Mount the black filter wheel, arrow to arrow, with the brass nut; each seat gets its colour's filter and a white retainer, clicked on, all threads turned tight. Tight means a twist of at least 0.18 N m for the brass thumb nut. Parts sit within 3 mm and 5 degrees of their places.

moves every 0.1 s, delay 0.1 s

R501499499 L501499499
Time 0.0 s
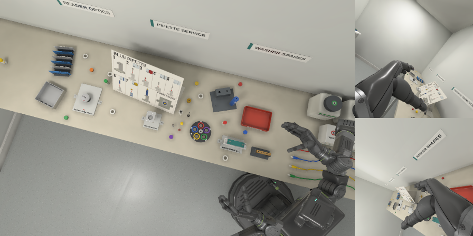C580 R620736273400505504505522597096t515488623i521606624m504606625r487607622l472604602e715773286 L564754213463509593590530533096t515512623i521394624m504394625r487393622l472396602e543782137

R502496498 L502496499
R503490497e498495499 L502490497e501495499
R503482496501500501500e499489497 L503482496501500501500e502491499
R503475495e500484496 L503475496e503490502
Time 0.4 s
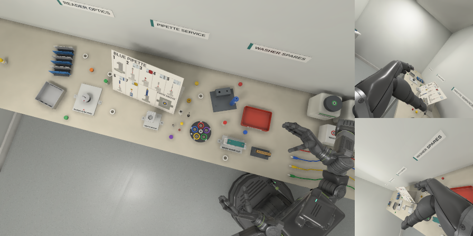C580 R621734272400505504505522597096t515488623i521606624m504606625r487607622l472604602e715772286 L564752212463509592590530533096t515512623i521394624m504394625r487393622l472396602e543781137

R503472496e500480494 L503472497e503492508
R502472499e501479494 L502472499e503493510
R501474500500500500500e503479494 L501474499e504493508
R501475500e504478493 L501475500e505492506
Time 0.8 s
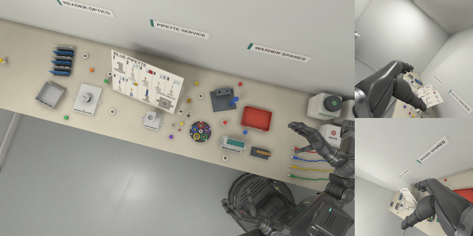C580 R622723271400505504505521598096t515488623i521606624m504606625r487607622l472604602e715765283 L565741211463508593589530533096t515512623i521394624m504394625r487393622l472396602e544777139

R501475499e505477493 L501475499e505491503
R501476499e505478493 L501476500e506491502
R500475500e504477493 L500475500e506491503
R500477501e503479494 L500477500e506492503
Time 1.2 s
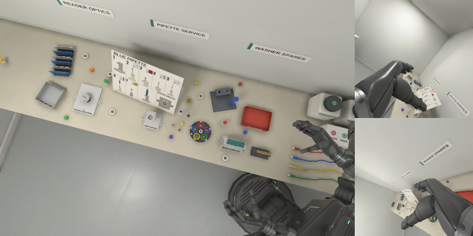C580 R622713271400504504505521598096t515488623i521606624m504606625r487607622l472604602e717756281 L565731211463508593589530533096t515512623i521394624m504394625r487393622l472396602e546773141

R500477501e502478494 L500476500e507493505
R500478500e503479494 L500477500e507493504
R500476500e503478494 L500477501e508493506
R500478500e502479495 L500478500e508495507
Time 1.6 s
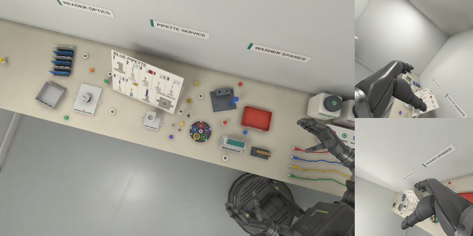C580 R621704271400504504505521598096t515488623i521606624m504606625r487607622l472604602e718747278 L565722211463508593589530533096t515512623i521394624m504394625r487393622l472396602e549770142

R500478501e501480495 L500479501e509496508
R499479501e501480495 L500478501e510498511
R500480501499500500500e500481496 L500480501500500500500e512502514
R500485501499500499500e501484497 L499484500e513506514
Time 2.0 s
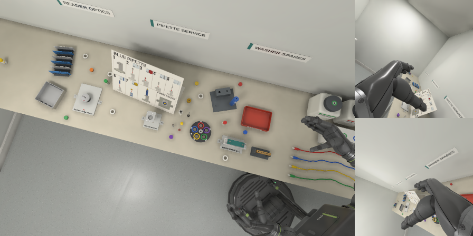C580 R621696272400505504505521598096t515488623i521606624m504606625r487607622l472604602e719739276 L564714212463508593589530533096t515512623i521394624m504394625r487393622l472396602e552768145

R500490501e501490498 L499490501e514512516
R499496501e500496500 L499496501e512515514
L500500500500500500500e508511510
hold
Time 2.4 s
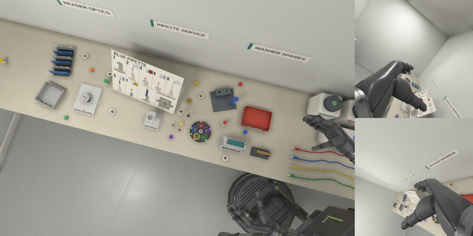C580 R620693273400506504505522597096t515488623i521606624m504606625r487607622l472604602e719735276 L564711213463509593590530533096t515512623i521394624m504394625r487393622l472396602e557772151

hold
hold
L502498498500500500500
L502498500499500500500
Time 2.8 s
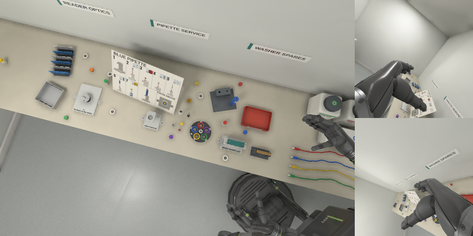C580 R620693273400505504505522597096t515488623i521606624m504606625r487607622l472604602e719735276 L564712213463509593590530533096t515512623i521394624m504394625r487393622l472396602e557774152

L503499504496502502500
L505501510492504504500e496494495
L508505516488507507500e494490489
L511509520484510509500e493486485
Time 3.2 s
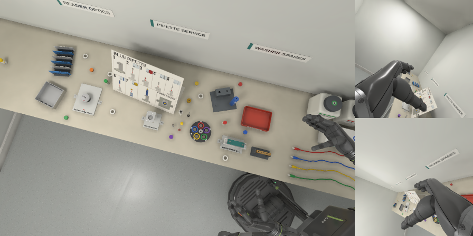C580 R620693273400505504505522597096t515488623i521606624m504606625r487607622l472604602e719735276 L565712215466514593590535527096t515512623i521394624m504394625r487393622l472396602e557773152

L512514524479512510500e492484483
L513520525475514510500e491480480
L513528524473516509500e491479477
L511535521472518507500e491479471
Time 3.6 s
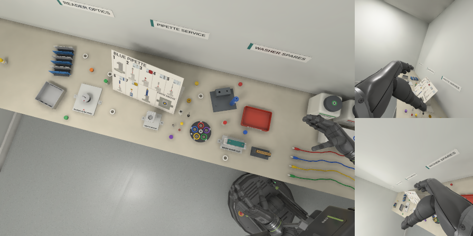C580 R620693273400505504505522597096t515488623i521606624m504606625r487607622l472604602e719735276 L570720225478538590586550500096t515512623i521394624m504394625r487393622l472396602e554766146

L509540516471519505500e493479470
L506541508472519502500e494478466
L505542500474519498500e496479465
L503540494476518493500e497480463
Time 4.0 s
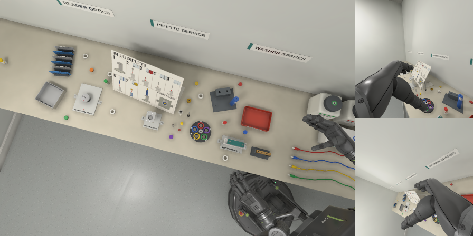C580 R620693273400505504505522597096t515488623i521606624m504606625r487607622l472604602e719735276 L573739230498571570578545456096t515512623i521394624m504394625r487393622l472396602e551756131

L503536489480517490500e500482465
L502529486484515487500e501485465
L501522484489513485500e503487466
L500514484492511484500e503491469
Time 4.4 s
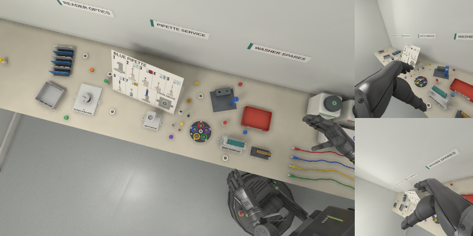C580 R620693273400505504505522597096t515488623i521606624m504606625r487607622l472604602e719735276 L575751226520583552572523435096t515512623i521394624m504394625r487393622l472396602e551751121

L500508484496508484500e504493471
L500503486498506485500e504495477
L499499489500504487500e504495480
L499498492501503490500e503498485
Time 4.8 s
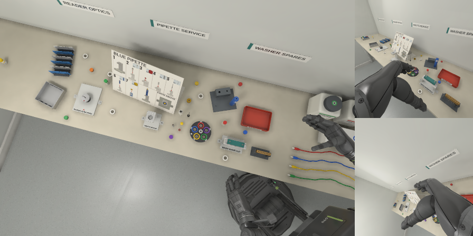C580 R620693273400505504505522597096t515488623i521606624m504606625r487607622l472604602e719735276 L575755220543579545568505427096t515512623i521394624m504394625r487393622l472396602e553748110

L499497494501501494500e502497489
L500498497500501497500e501498494
L501498499500500499500e501500498
hold
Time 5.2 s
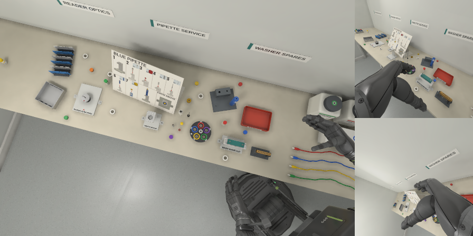C580 R620693272400505504505522597096t515488623i521606624m504606625r487607622l472604602e719735276 L575754218550574545567500425096t515512623i521394624m504394625r487393622l472396602e554747105

hold
hold
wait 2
L502498499
L503497499
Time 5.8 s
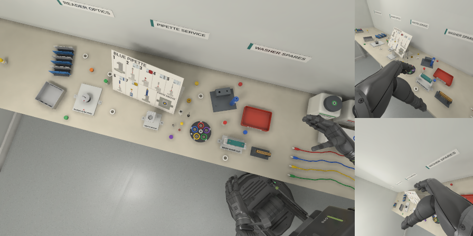C580 R620693273400505504505522597096t515488623i521606624m504606625r487607622l472604602e719735276 L575754218550574545567500426096t515512623i521394624m504394625r487393622l472396602e554747105

hold
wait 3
R501500499
R500501497498498500500
R497504494496496500500
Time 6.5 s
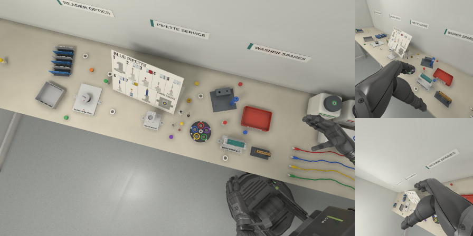C580 R620693272400505504505522597096t515488623i521606624m504606625r487607622l472604602e719735276 L575754218550574545567500426096t515512623i521394624m504394625r487393622l472396602e554747105

R495505491494494501500e502500500
R494507488493493501500e503500500
R494508485491491501500e504500500 L501499499
R492511481488489500500e503500500
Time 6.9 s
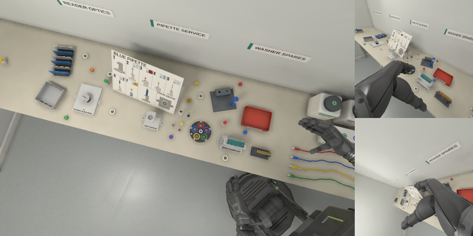C580 R618696268400505495497530595096t515488623i521606624m504606625r487607622l472604602e719735276 L575754218550574545567500426096t515512623i521394624m504394625r487393622l472396602e554747105

R491511478485488501500e502500500
R492513475483487501500e503501500
R493513473481486501500e505501500
R494512471478485501500e505501500
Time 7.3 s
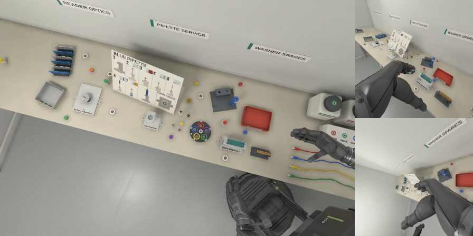C580 R614700261402502481484546587096t515488623i521606624m504606625r487607622l472604602e720735276 L575754218550574545567500426096t515512623i521394624m504394625r487393622l472396602e554747105

R495510468475485501500e503501500
R497509466472484500500e504501500
R499506464469484500500e505501500
R501503464466485500500e506501500
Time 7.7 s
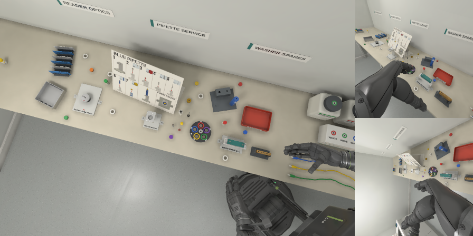C580 R612704248408492463468571563096t515488623i521606624m504606625r487607622l472604602e721736276 L575754218550574545567500426096t515512623i521394624m504394625r487393622l472396602e554747105

R503500465463486499500e505501500
R505495467460486499500e507501500
R507491471457487498500e507502500
R508488475454488497500e506503500
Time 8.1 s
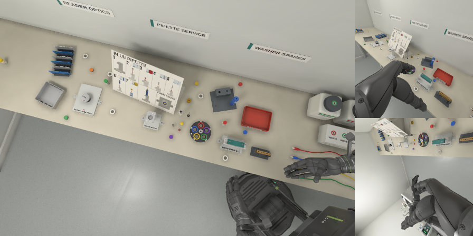C580 R613704234416472455461591516096t515488623i521606624m504606625r487607622l472604602e724736276 L575753218550574545567500426096t515512623i521394624m504394625r487393622l472396602e554747105

R508483481453490495500e506502500
R508479487451491494500e506502500
R507478494449492493500e505503500
R505478501447493492500e506503500
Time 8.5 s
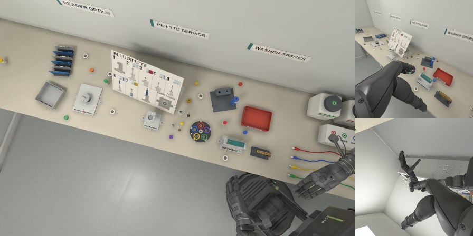C580 R616698227418452468470583454096t515488623i521606624m504606625r487607622l472604602e726736276 L575754218550574545567500426096t515512623i521394624m504394625r487393622l472396602e554747105

R503480509446495491500e507503500
R501482517445496490500e507501499
R499486523445497489500
R497491529445498487500
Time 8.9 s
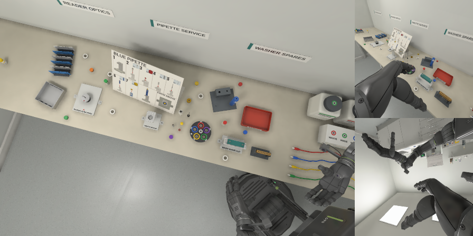C580 R616690231413451499483533407096t515488623i521606624m504606625r487607622l472604602e729737276 L575753218550574545567500426096t515512623i521394624m504394625r487393622l472396602e554747105

R495498533445499486500
R494505537445501486500
R493512538445502485500
R494519537447503484500e508501499
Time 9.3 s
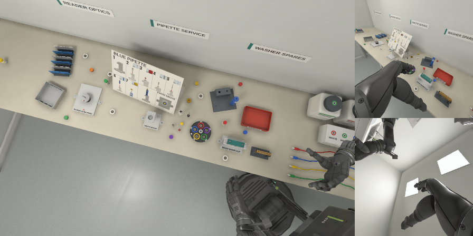C580 R613690244406479525483464408096t515488623i521606624m504606625r487607622l472604602e731738276 L575754218550574545567500426096t515512623i521394624m504394625r487393622l472396602e554747105

R495526535449503484500e507502499
R496534532449504483500e506504500 Le499500500
R497538529450505483500e506502499
R499540523453506483500e505501499
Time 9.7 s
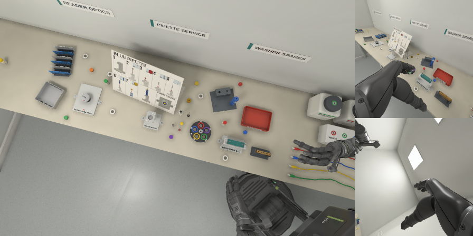C580 R611701259407521529466419452096t515488623i521606624m504606625r487607622l472604602e734739275 L575754218550574545567500426096t515512623i521394624m504394625r487393622l472396602e554747105

R502543518456506483500e504502499
R505543513458506483500
R507544508460506482500
R509542504462505483500
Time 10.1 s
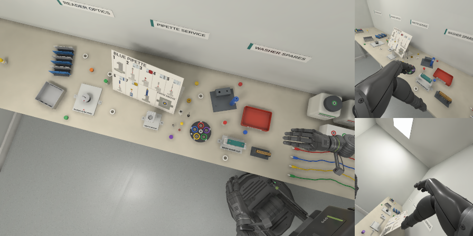C580 R611720266418556512444417508096t515488623i521606624m504606625r487607622l472604602e736740275 L575754218550574545567500426096t515512623i521394624m504394625r487393622l472396602e554748105

R510540499465505483500
R511537496468505484500
R512534493471505484500e503499499
R513530492474505485500e504499499
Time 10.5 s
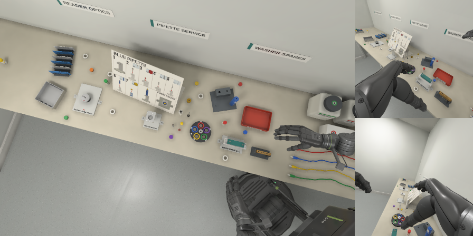C580 R615736266433573485430446547096t515488623i521606624m504606625r487607622l472604602e738741275 L575754218550574545567500426096t515512623i521394624m504394625r487393622l472396602e554748105

R513525491478504487500e504498499 Le500498499
R513523491480503488500e503501499
R511518491483503490500e504500499
R510515492485502491500
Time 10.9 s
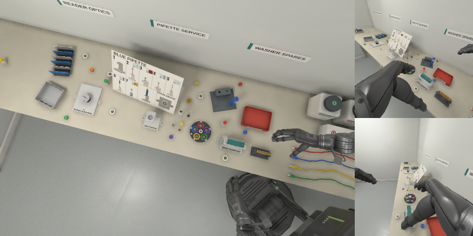C580 R620748262446576464426477563096t515488623i521606624m504606625r487607622l472604602e739740274 L575754218550574545567500426096t515512623i521394624m504394625r487393622l472396602e554747105

R508510492489502493500
R507508494491501494500
R505505495494501496500
R504502497
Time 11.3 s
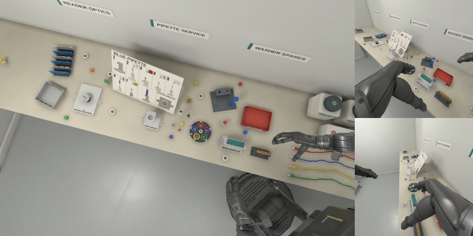C580 R624753259453575453426496568096t515488623i521606624m504606625r487607622l472604602e740741274 L575753218550574545567500426096t515512623i521394624m504394625r487393622l472396602e554748106

R502500498499500499500
hold
hold
hold
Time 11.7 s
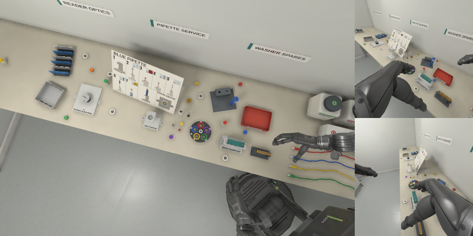C580 R624754258455574451427500568096t515488623i521606624m504606625r487607622l472604602e740741274 L575754218550574545567500426096t515512623i521394624m504394625r487393622l472396602e554748106

hold
hold
R501498499
R502498499
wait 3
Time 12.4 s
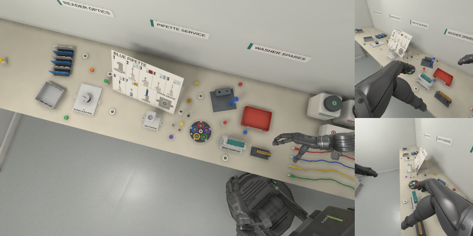C580 R625753258455574451427500568096t515488623i521606624m504606625r487607622l472604602e740741274 L575754218550574545567500426096t515512623i521394624m504394625r487393622l472396602e554748106

hold
B502503497
B504509494
B507515489
B509520485
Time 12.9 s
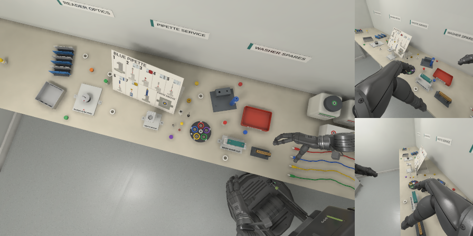C580 R625753258454574451427500568096t515488623i521606624m504606625r487607622l472604602e740741273 L575753219550575544566500425096t515512623i521394624m504394625r487393622l472396602e552748106

B512525481
B515531477
B518535474
B520540470
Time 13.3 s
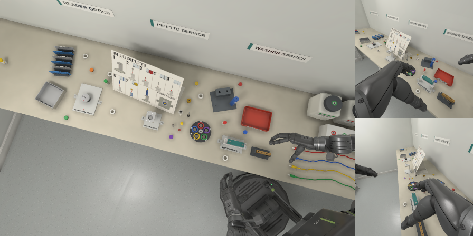C580 R619753258452574454431500572096t515488623i521606624m504606625r487607622l472604602e735741268 L568753221552574542562500422096t515512623i521394624m504394625r487393622l472396602e539748110

B522544467
B524549463
B526552461
B528556458
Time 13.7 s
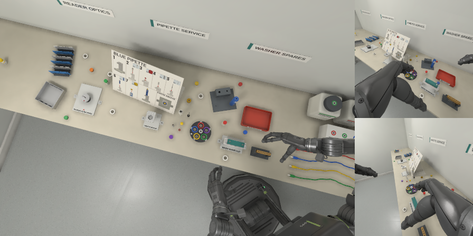C580 R609753259447574458438500578096t515488623i521606624m504606625r487607622l472604602e726741258 L555753228556575537555500416096t515512623i521394624m504394625r487393622l472396602e516748120

B530559456
B531561454
B533563452
B534565451
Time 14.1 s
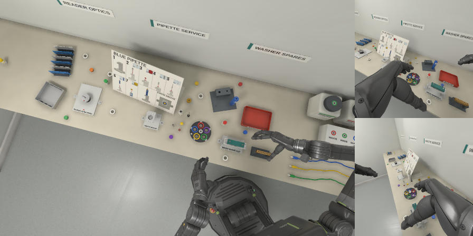C580 R596753262443574465448500586096t515488623i521606624m504606625r487607622l472604602e712741246 L538753238560574529544500410096t515512623i521394624m504394625r487393622l472396602e486748136

B535567449
B535567449
B535568448
B536569448
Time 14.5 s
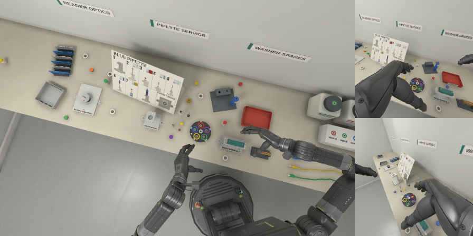C580 R582753268438574474461500592096t515488623i521606624m504606625r487607622l472604602e694741235 L521754252564574520530500405096t515512623i521394624m504394625r487393622l472396602e455748159

B535568448
B535567449
B534566450
R502499500 B533565451
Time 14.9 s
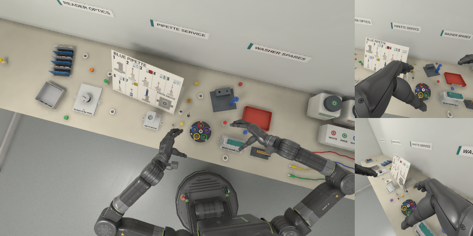C580 R568753276435574484476500597096t515488623i521606624m504606625r487607622l472604602e675741227 L505754269566574510515500401096t515512623i521394624m504394625r487393622l472396602e426748187

B531562453
B531560455
B529556458
B527553460
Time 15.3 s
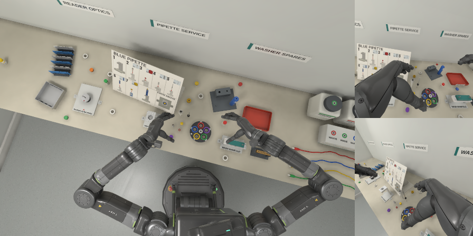C580 R557753285434574493489500599096t515488623i521606624m504606625r487607622l472604602e655741222 L494754287567574501502500400096t515512623i521394624m504394625r487393622l472396602e404748217

B525550462
B523546465
B521542469
B519538472
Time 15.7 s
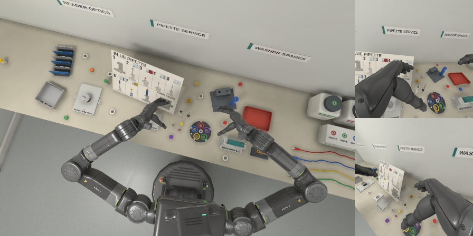C580 R549753294433574500500500600096t515488623i521606624m504606625r487607622l472604602e640741219 L487754303567574494490500400096t515512623i521394624m504394625r487393622l472396602e390748243

B516532476
B513527479
B510522483
B508517488
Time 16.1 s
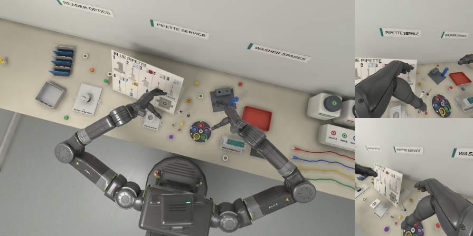C580 R544753300433574505508500600096t515488623i521606624m504606625r487607622l472604602e629741219 L483754313566574489483500401096t515512623i521394624m504394625r487393622l472396602e382748260

B505511492
hold
hold
hold
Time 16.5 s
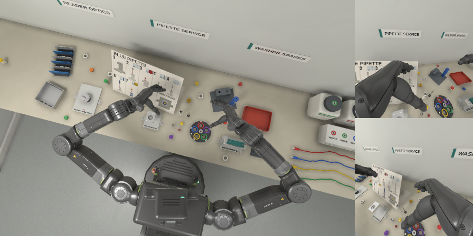C580 R543753302433574507510500599096t515488623i521606624m504606625r487607622l472604602e626741219 L481754317566574487481500402096t515512623i521394624m504394625r487393622l472396602e379748267

hold
hold
hold
hold
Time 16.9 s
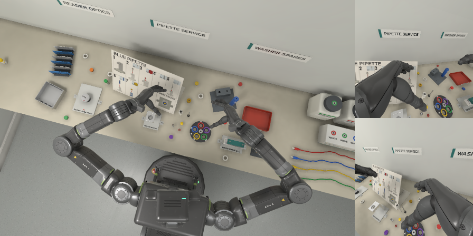C580 R543753301433574507510500599096t515488623i521606624m504606625r487607622l472604602e626741219 L482753317566574487481500402096t515512623i521394624m504394625r487393622l472396602e379748267

hold
hold
hold
Lr500504501
Li501500500m501500500r500524499l501512505
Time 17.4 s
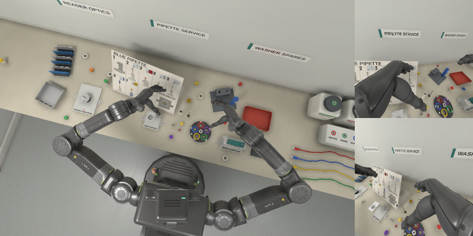C580 R543753301433574507510500599096t515488623i521606624m504606625r487607622l472604602e626741219 L482754317566574487481500402096t515512623i521394624m504394625r487393622l472396602e379748267

Li502500500m502500500r501558481l505543504
Lr502560455l507563481
Li502500500r502540450l506551455
Ll502524457
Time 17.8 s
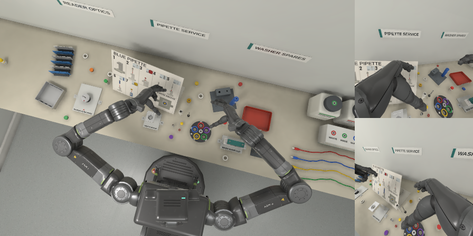C580 R543753302433574507510500599096t515488623i521606624m504606625r487607622l472604602e626741219 L482754317566574487481500402096t515512623i523394624m506394625r489459583l478459587e379748267

Lr501502488l500503475
Ll500500494
R502499500 L502499498t500497501i500507501m500504500r501499495l501499496
R509499503 L509499495t500491501i500512501m500509500
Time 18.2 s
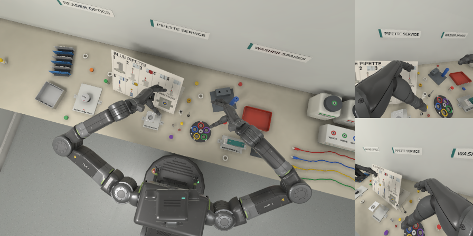C580 R543753302433574507510500599096t515488623i521606624m504606625r487607622l472604602e626741219 L482754317566574487481500402096t515512623i524395624m506394625r490461571l478462562e379748267

R519499509 L520499490500501501500t500489501i500514501m500512500
R533501515500502500500 L534499483501504503500t500489500i500512500m500512500
R544505520500505500500 L545498478502508505500t500489500i500511500m500512500
R547516522500507500500 L552498475502511507500t500487500i500511500m500512500
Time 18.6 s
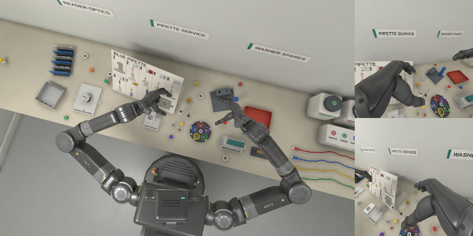C580 R552754306434574508512500599096t515488623i521606624m504606625r487607622l472604602e626742218 L490754313563576485477500403076t515500624i524411626m506407625r490460566l479461560e383747271

R543528520500508500500 L555498475503513509500t500486500i500511500m500512500e545481532
R533542515500509500500 L555499474504514510500t500488500i500505500m500511500e551478530
R522548509501509500500 L553501474505515510500t500496500i500504500m500505500e551478525
R511551504501508500500 L551506474505516510500t500497500m500503500
